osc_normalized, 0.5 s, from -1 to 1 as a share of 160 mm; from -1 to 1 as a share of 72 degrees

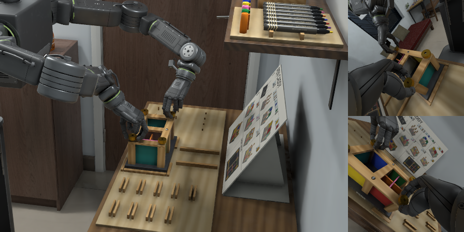R 443 -86 119, 0 1 -100, 100 2 0, 23, tips 9 21 104, 20 55 105, 5 57 105, -7 33 49, -18 34 44. L 536 91 119, 0 0 -100, 41 91 0, 22, tips 16 -22 104, 20 -57 105, 5 -56 104, -8 -33 48, -18 -34 44. Base. Camera 726 -1442 868, -11 89 -44, 99 14 4

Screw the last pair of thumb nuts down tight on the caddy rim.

[-0.015, 0.004, 0.009, 0.004, 0.001, 0.722, 0.26, 0.007, -0.021, 0.001, 0.000, 0.024, -0.001, 0.000, 0.016, 0.000, -0.006, 0.000, 0.019, -0.001, 0.000, 0.007, -0.005, 0.006, 0.008, 0.006, -0.003, 0.673, 0.27, -0.002, 0.027, 0.001, 0.001, -0.020, 0.001, 0.000, -0.021, 0.002, 0.000, 0.000, 0.013, -0.001, 0.000, 0.013, 0.000, 0.000, 0.000]
